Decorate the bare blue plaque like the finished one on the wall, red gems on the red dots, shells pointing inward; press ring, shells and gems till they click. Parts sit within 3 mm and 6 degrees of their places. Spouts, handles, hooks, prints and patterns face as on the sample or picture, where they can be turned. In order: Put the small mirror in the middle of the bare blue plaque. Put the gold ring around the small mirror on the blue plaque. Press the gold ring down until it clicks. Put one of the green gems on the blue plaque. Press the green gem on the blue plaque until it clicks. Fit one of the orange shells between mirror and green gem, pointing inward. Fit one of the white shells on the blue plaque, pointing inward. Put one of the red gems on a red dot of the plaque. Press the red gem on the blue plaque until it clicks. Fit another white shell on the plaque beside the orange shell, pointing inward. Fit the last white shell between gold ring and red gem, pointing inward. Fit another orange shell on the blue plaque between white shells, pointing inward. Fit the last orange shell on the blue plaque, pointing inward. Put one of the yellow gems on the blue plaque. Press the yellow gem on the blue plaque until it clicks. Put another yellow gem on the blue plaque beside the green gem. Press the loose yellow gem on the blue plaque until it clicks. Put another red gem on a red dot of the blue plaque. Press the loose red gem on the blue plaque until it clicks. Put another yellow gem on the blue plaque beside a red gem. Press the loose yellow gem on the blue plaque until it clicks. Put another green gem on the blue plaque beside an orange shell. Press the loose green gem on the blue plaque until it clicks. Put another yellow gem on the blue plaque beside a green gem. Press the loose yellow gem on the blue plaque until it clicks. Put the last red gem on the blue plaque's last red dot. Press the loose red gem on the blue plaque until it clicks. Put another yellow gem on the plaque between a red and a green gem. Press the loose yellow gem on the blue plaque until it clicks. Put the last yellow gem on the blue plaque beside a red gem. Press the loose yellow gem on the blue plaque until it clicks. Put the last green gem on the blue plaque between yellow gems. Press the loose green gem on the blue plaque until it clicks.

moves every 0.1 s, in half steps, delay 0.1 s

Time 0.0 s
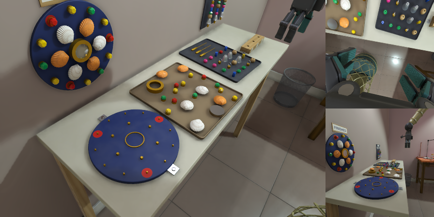C543 R612571424500600500571500570112e687426390

hold
B501500505
B503500516
B505500532
R495502499 B507500546
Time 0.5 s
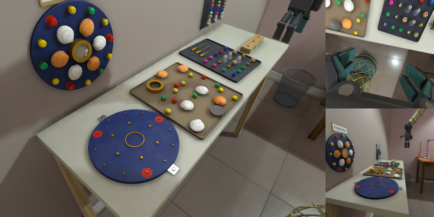C543 R608571422500600500569500572112e684426390

B509500558
R496500498 B510501565
B511501569
B511501568
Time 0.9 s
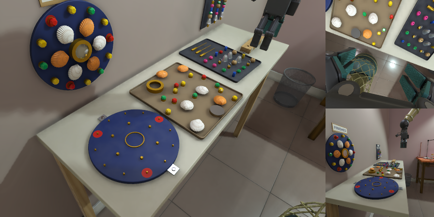C543 R581571407500600500555500584112e664426390

B510501563
R502498499 B509501554
B507500542
B505500528
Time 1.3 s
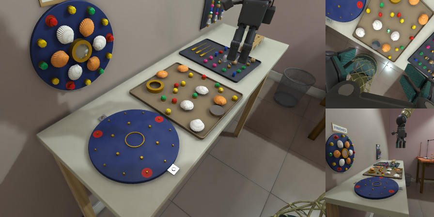C543 R557571388501600500539500592112e641426385

R504500502 B502500513
hold
R504498502
hold
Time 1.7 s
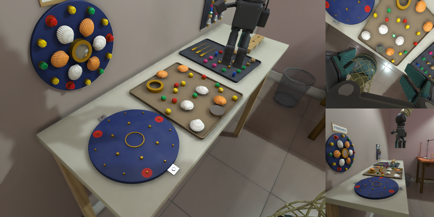C543 R554571384501600500536500593112e635426383

hold
hold
hold
R500510500500486500500
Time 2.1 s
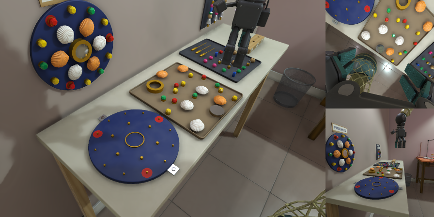C543 R554571384500600500536500593112e636426384

R498522501500470500500
R496536505500452500500
R497544506500440500500
R497550506500434500500
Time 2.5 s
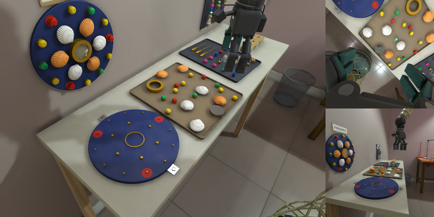C543 R553577385501600500509500600112e633429389

R496550505498432501500
R496548505498434501500
R496546505500436500500
R498538504500448500500e482536545
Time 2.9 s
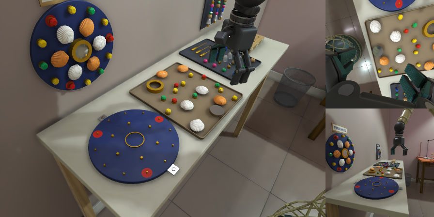C543 R552588387501600500459501591112e628438403

R498528501500464500500e489526537
R500514500501482502500
R500504500501494502500
hold
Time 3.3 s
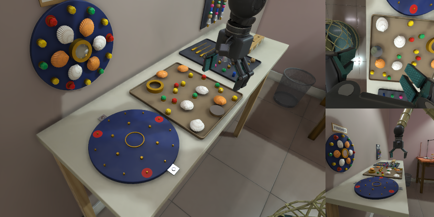C543 R552593387501600500439500579112e625443410

hold
R505520497498498501460
R512542493498496501460
R513568490500494500460
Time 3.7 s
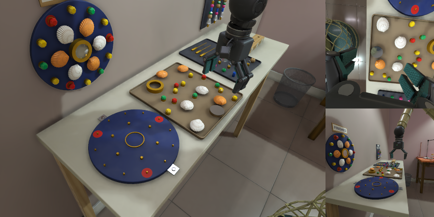C543 R553596387500600500437500578100e624444410

R510582489500492500472
R508578493500490500500
R505564497500490500500
R503544498501492502500
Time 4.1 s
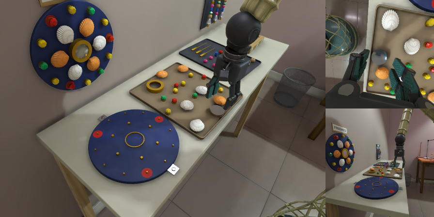C543 R555612385500600500432500574061e613451407

R502528499
R502512499500498500500
hold
hold
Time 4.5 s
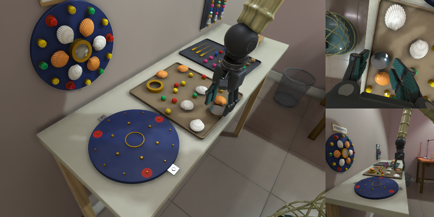C543 R555618385500600500430500572061e607454406

hold
R499498498
hold
hold
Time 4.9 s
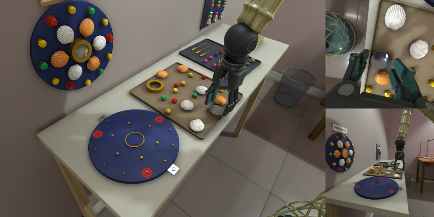C543 R555618385500600500430500572061e607454406

R499498498
hold
hold
hold
R500512500500500500496
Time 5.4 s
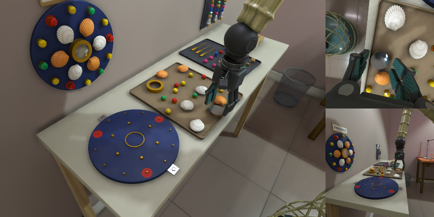C543 R555617385500600500430500572061e607454406

R501522502
R498520501e487514501
R498512501e494508501
Re496504500
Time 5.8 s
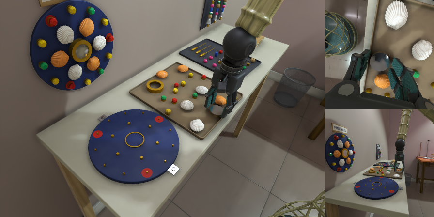C543 R555621385500600500430500572057e605456405

R502502499
hold
hold
R500500500500500500489
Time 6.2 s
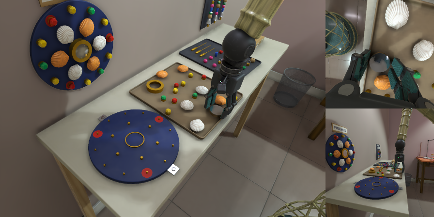C543 R555622385500600500430500572057e604457405

hold
hold
hold
R500494500
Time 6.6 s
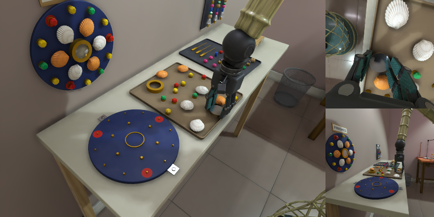C543 R555622385500600500430500572049e604457405

R500474500
R495454496
R469450483
R442458469
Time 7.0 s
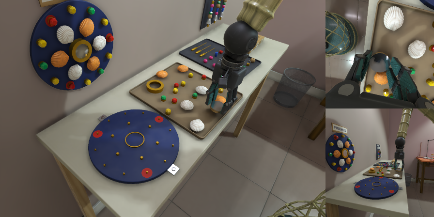C543 R554615385500600500430500572049e608454406

R423472459
R416484456
R414492456
R413494454e457532479
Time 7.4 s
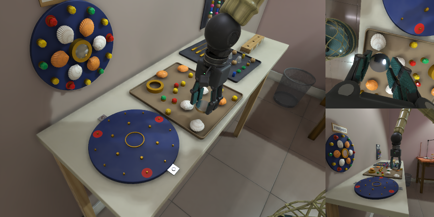C543 R537609376501600500430501572049e604456404

R413498454e455534475
R414500456e453534472
R415502455e452536470
R414504453e451540468
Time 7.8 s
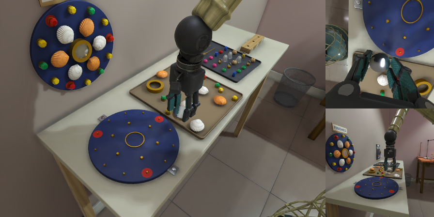C543 R518609367501600500430501572049e594463398

R413508454e452544466
R414510456e453546463
R415514455e453552463
R419520457e453554463
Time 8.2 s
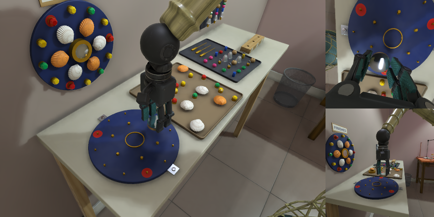C543 R499611357501600500430501572049e583473391

R434528467e458552469
R454530476e470542476
R479524487e483526487
R495514499e494512497
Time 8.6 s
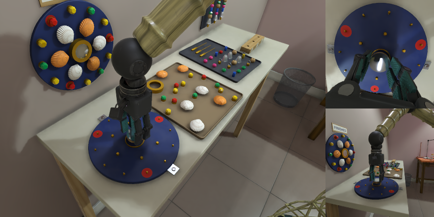C543 R486617350501600500430501572049e574485384

R501508502
R503506501
R500504500
hold
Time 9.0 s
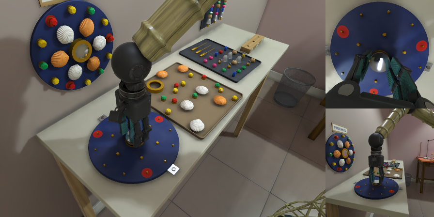C543 R486618350500600500430500572049e573486384

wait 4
R502500499
hold
hold
hold
R500502500
R500504500
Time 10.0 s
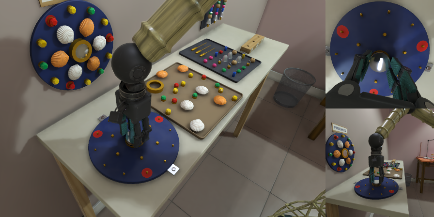C543 R486619350500600500430500572049e573486384

R502508499
R502510499
hold
hold
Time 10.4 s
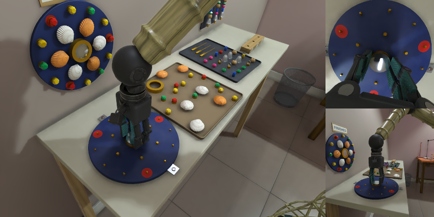C543 R486620350500600500430500572049e573487383

R500504500500498500510
R500504500500498500505
hold
hold
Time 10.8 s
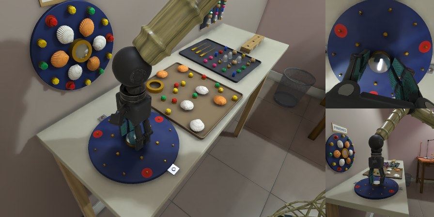C543 R486621350500600499430500571059e572488384

hold
hold
hold
hold
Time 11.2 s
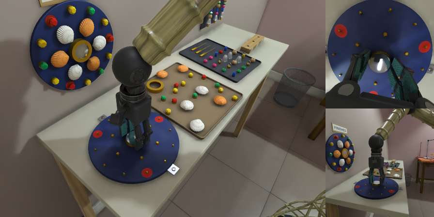C543 R486621350500600500430500571054e572488384

R500490500
R500474500
R503462517500506500500
R510458545500516500500
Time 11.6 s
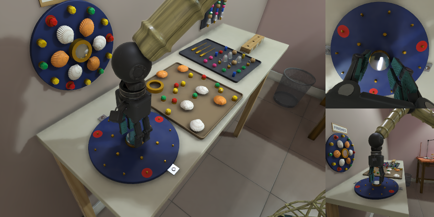C543 R486617351500600500430500572054e573486384

R515466573500528500524
R518476589500536500500
R520488593500540500500e526480540
R518494594500540500500e524486541
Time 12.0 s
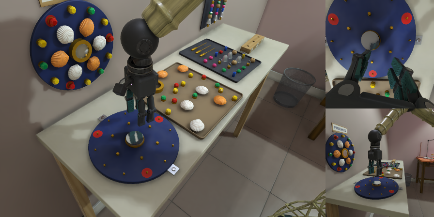C543 R489610367499600500448500585054e579479390

R521498595502540499500e521490536
R521500595502542499500
R520502593500542500500
R519506591500540500500
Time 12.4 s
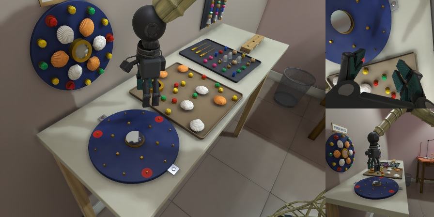C543 R494610387500600500477500597078e584476398

R518512594502540499500
R518516594502540499500
R518520582500542500500
R515524565500542500500
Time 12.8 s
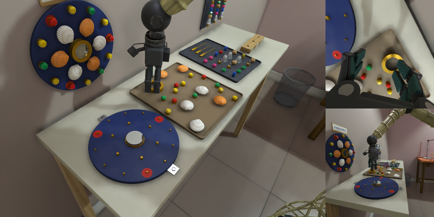C543 R498613408500600500508500600078e588476405

R509524543502536499500
R503520521502530499500
R502512508500520500500
R501504502
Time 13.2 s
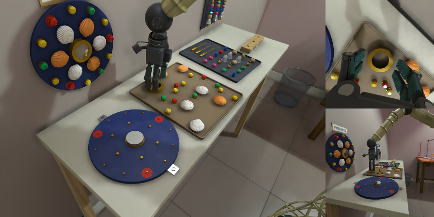C543 R500618416500600500534500594078e587479406

hold
hold
hold
hold
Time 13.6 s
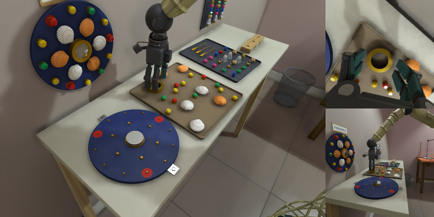C543 R500619416500600499535501594078e587479406

R500516500500500500496e496512505
R498530501e490522506
R497526499e490518503
Re496506500
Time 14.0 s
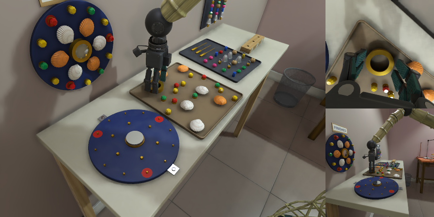C543 R500623416500600499535501594074e586482407

R502500499
R502498499501500502460
R500500500500500500460
R500500500500500500460
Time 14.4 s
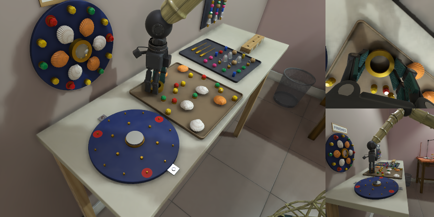C543 R499623416499600500535500594065e585482407

R500500500500500500490
R502496499502500499490
R500476500500500500490
R499454494500500500500
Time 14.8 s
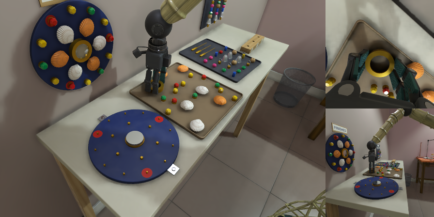C543 R500622416500600500535500594064e585482406

R495446468
R489456437
R481470416
R480484407e485488451
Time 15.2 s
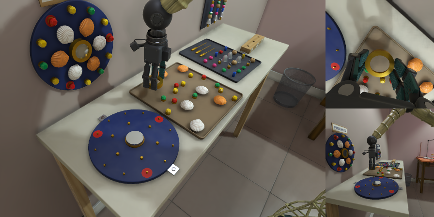C543 R498612407500600500535500594064e587475402

R482490406
R483494408
R481498404
R481502404
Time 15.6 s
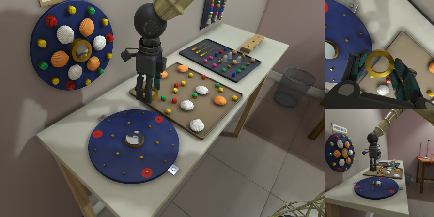C543 R493610387500600500535500594064e583473389

R481504404
R482506406
R482512406
R482516411
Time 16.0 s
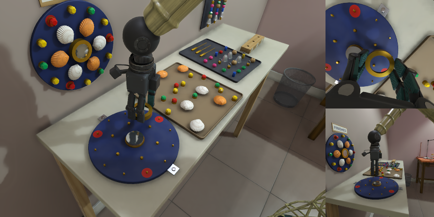C543 R489612366500600500535500594064e578474376

R484520426e482520462
R490522443
R494522466
R497518483
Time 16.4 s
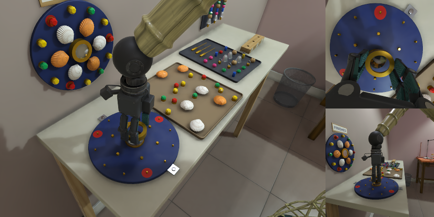C543 R486616351500600500535500594064e574478366

R499508494
hold
hold
hold
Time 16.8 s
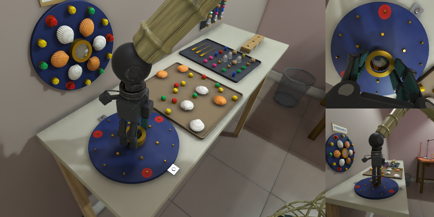C543 R486618350500600500535500594064e573479364

R500510500
R500518500
R500518500
R500510500
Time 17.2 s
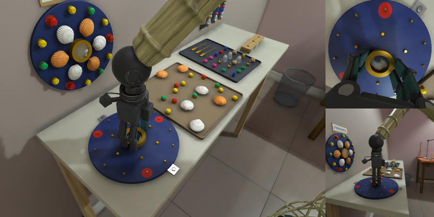C543 R486620350500600500535500594064e572481364

R500504500
hold
hold
R500524500
R500544500
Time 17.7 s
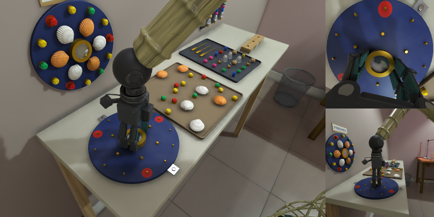C543 R486621350500600500535500594064e572481364

R500548500
R502544499499500498490
R502538499500500500490
R502538499500500500490
